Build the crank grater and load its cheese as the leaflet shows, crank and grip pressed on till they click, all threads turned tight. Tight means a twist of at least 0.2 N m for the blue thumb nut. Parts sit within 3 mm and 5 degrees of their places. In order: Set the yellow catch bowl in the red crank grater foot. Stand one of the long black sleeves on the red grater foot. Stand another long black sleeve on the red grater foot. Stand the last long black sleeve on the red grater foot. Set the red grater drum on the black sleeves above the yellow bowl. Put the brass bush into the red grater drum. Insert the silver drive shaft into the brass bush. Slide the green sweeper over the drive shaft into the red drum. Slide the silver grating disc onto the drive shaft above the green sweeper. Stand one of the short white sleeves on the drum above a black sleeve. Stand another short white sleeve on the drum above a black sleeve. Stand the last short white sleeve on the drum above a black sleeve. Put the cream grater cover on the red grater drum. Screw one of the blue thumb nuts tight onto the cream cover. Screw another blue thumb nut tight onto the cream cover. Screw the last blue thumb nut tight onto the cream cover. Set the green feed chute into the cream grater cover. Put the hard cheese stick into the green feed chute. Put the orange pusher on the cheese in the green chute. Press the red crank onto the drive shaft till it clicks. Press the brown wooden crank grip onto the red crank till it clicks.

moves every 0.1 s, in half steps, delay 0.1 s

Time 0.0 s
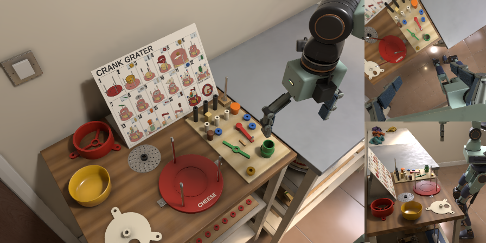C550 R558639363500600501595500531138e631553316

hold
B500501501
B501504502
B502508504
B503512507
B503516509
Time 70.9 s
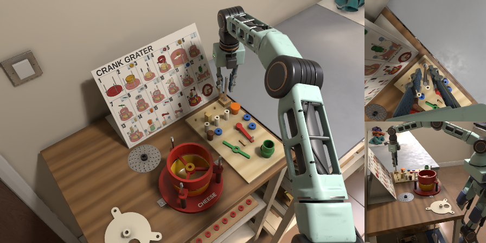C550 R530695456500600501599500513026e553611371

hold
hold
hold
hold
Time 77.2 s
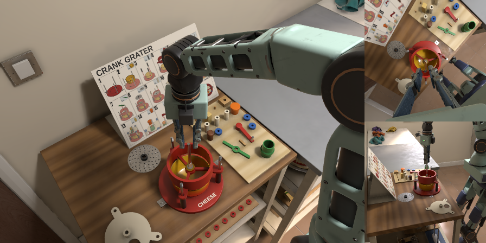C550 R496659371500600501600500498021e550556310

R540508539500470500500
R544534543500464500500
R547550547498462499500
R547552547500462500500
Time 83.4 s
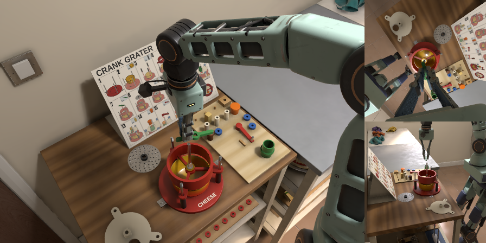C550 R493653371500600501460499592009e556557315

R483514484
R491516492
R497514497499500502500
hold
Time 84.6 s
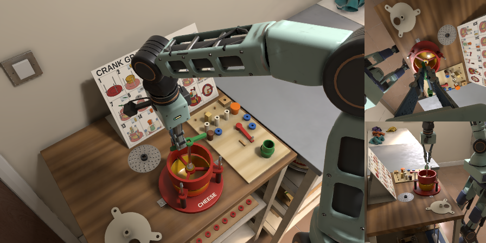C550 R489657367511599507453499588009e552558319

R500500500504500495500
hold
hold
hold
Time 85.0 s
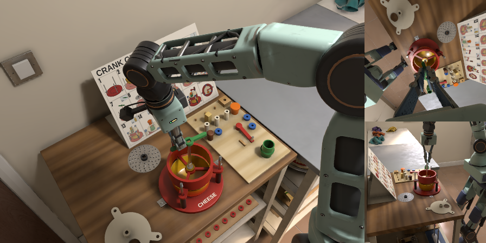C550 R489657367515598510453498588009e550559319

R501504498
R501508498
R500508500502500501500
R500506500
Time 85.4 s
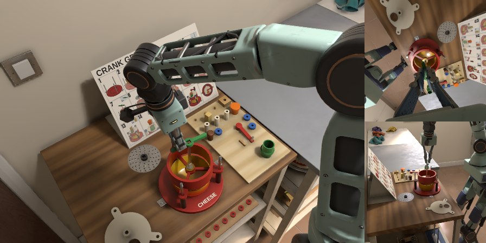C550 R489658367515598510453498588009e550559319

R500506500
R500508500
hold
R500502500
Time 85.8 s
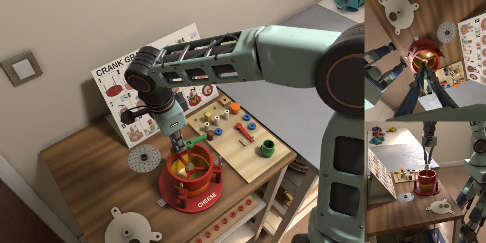C550 R489660367515598511453497588009e550559319

hold
hold
R500530500
R500562500
R500578500
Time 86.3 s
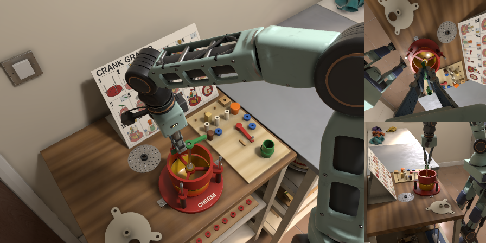C550 R489660367514598511453497588009e550559321

R500578500
R498566499e491522540
R498552499
R500534500
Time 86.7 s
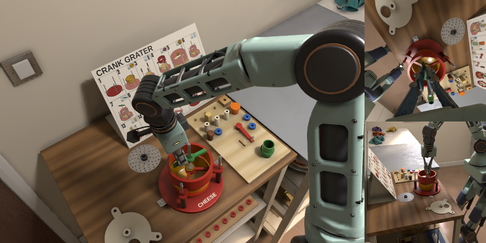C550 R489678367515598510453498588009e547564330

R503520499
R500508500
hold
R500500500
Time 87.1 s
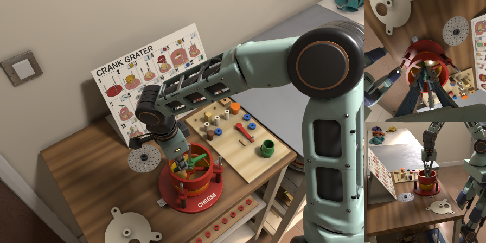C550 R489684367514598510453497588009e546565332

hold
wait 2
R500510500500496500500
R500518500500492500500
R500518500500492500500
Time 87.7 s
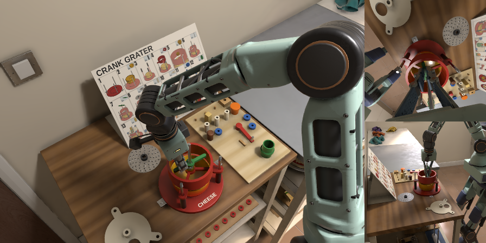C550 R489684367514598511452497588009e546566333

R500512500500494500500
R500508500500496500500
R500506500
hold
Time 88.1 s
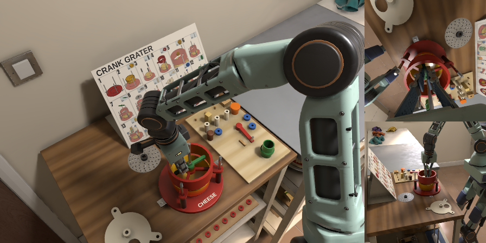C550 R489687367514598511448498585009e545567334

hold
R500500500500500500510
hold
hold
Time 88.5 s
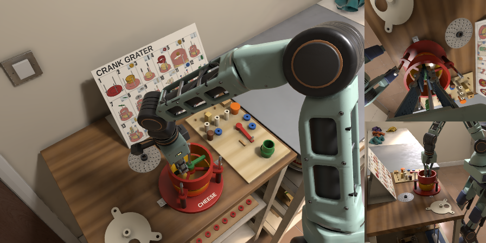C550 R489688367514598511448497585009e545567334

hold
hold
hold
hold
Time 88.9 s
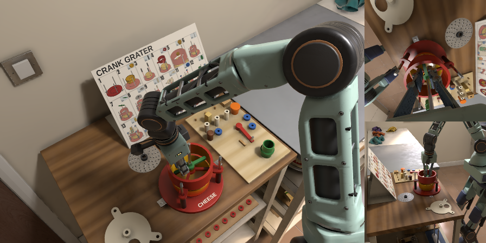C550 R489688367514598511448497585019e545567334

R499466502
R493436506500502500517
R477432518498508504500
R456454535495516507500
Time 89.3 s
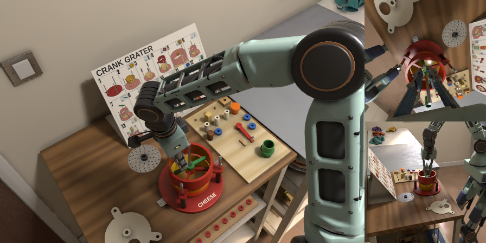C550 R488679368514598512449497586021e547564331

R437486554494524508500
R427514562496528509500
R424528565495528511500
R425530563497528512500
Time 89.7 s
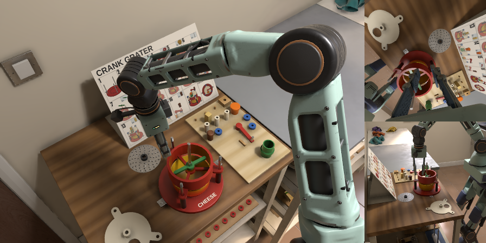C550 R474677379509599505465498594036e542571339

R425534563497530512500e457564558
R429542558497528512500
R444560548498522510500
R461578533501514507500
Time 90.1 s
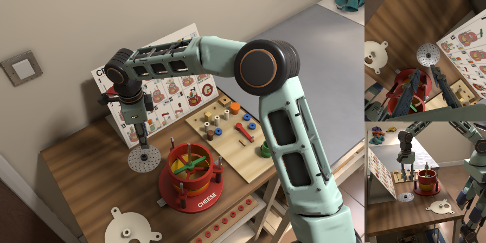C550 R459685393502600500486500599036e532585352

R478588516
R493588506
R500566500
R501544498
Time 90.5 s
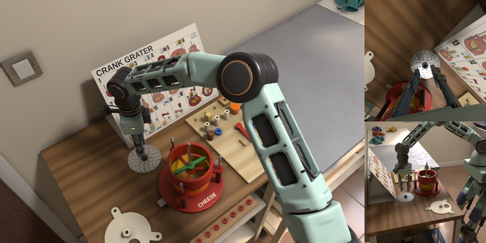C550 R455701396500600500490500600036e526595358

R500524500
R500514500
R500506500
hold
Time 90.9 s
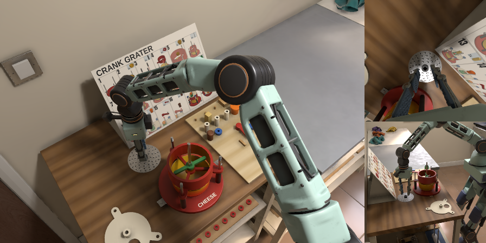C550 R455708396499600501490499599036e525598359

hold
R500516500
R501530498
R501528498
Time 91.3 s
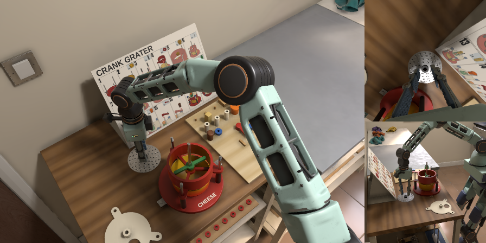C550 R455710396499600501490499599036e524599359

R500516500
R502506501
R502502501
hold
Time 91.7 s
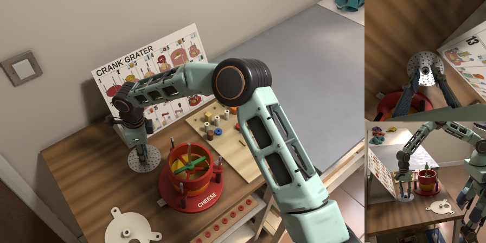C550 R455714395499600501490499599036e524600360

R500500500500500500482
hold
hold
hold
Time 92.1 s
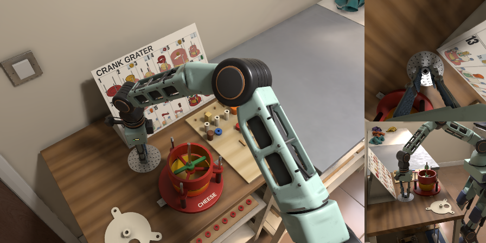C550 R455714396499600501490499599024e524600360

hold
hold
R500500500500500500494
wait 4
R500464500e512486497
R500426500
R500402500
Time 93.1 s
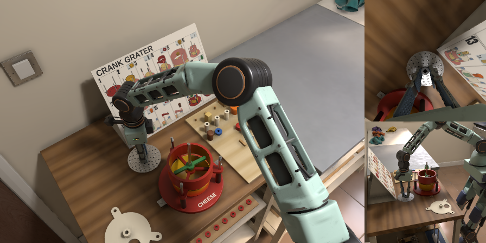C550 R455713395499600501490499599023e525599360

R500396500
R497394501498500499500
R500392500
R507394494
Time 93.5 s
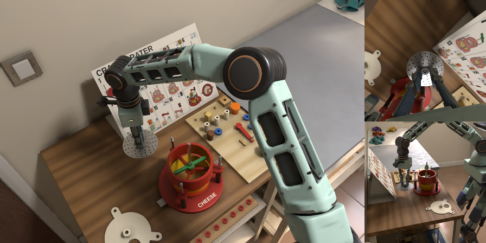C550 R455689396499600501490499599023e528590355

R521398487e527458473
R544416473500504500500e545448467
R564432463500508500500
R577448453498508499500
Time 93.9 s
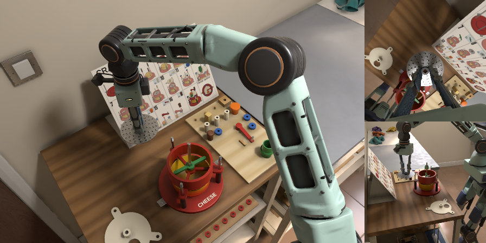C550 R460667393499600501491499600023e535580348

R583460449498506499500
R586464448499508497500
R587462446499508497500
R584466447498508499500
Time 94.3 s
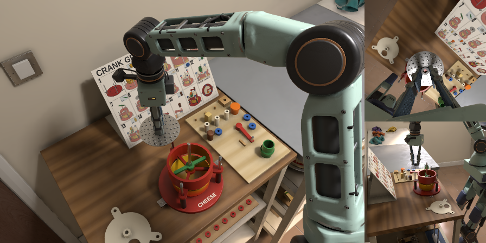C550 R478658382499600502496498600023e548565332

R577476453498508499500
R559494465
R534510478
R515518491
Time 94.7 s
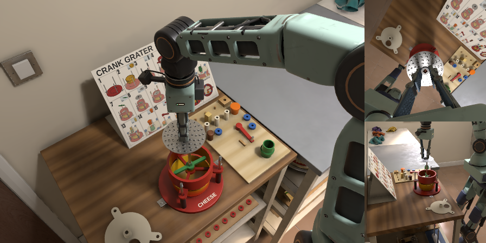C550 R494652372499600502501498600023e554556313

R504514500
R502508501
hold
hold
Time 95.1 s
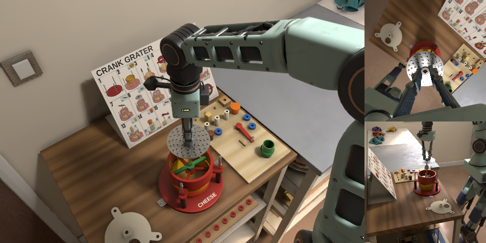C550 R496656371500600501501499600023e555556312

hold
R500508500500502500500
R500518500
R500518500
R500510500
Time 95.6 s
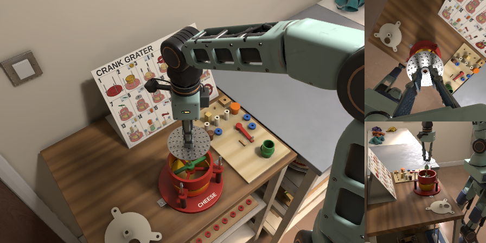C550 R496657371500600501502499600023e555556313

R501508498
R500508500e507502509
hold
hold
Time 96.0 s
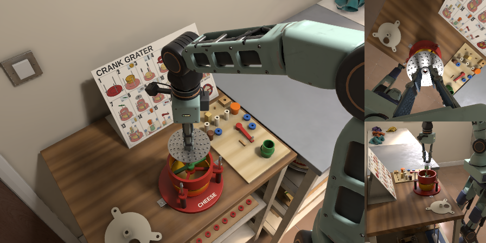C550 R496660371500600501502499600023e555557314

hold
R500530500
R500560500
R500578500
